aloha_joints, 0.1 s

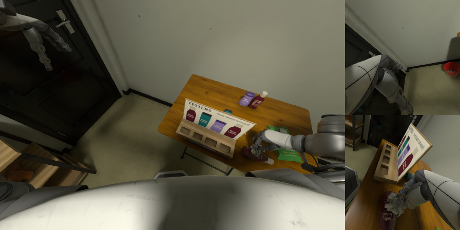R joints -2 116 -52 127 -143 -6 -141, 274 -437 75, -2 1 -100, 81 58 -1, 0, tips 17 41 135, 25 54 136, 6 52 136, -11 51 132. L joints 40 73 -6 127 71 -99 48, 565 385 400, 0 0 -100, -100 0 0, 104, tips 9 10 133, 25 -112 135, 6 -113 135, -11 -113 131. Torso joints 692. Base. Camera 123 -6 638, 55 -4 -84, -7 -100 0
[0.698, 1.279, -0.108, 2.221, 1.243, -1.723, 0.841, 1.00, 0.009, 0.010, 0.133, 0.025, -0.112, 0.135, 0.006, -0.113, 0.135, -0.011, -0.113, 0.131, -0.040, 2.031, -0.909, 2.222, -2.502, -0.112, -2.461, 0.00, 0.017, 0.041, 0.135, 0.025, 0.054, 0.136, 0.006, 0.052, 0.136, -0.011, 0.051, 0.132, 0.692, 0.000, 0.000, 0.000]

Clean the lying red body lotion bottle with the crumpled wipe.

[0.697, 1.279, -0.108, 2.222, 1.243, -1.723, 0.841, 1.00, 0.009, 0.010, 0.133, 0.025, -0.112, 0.135, 0.006, -0.113, 0.135, -0.011, -0.113, 0.131, -0.042, 1.967, -0.919, 2.193, -2.514, -0.086, -2.489, 0.00, 0.019, 0.063, 0.127, 0.022, 0.042, 0.131, 0.006, 0.046, 0.133, -0.011, 0.051, 0.132, 0.692, 0.000, 0.000, 0.000]
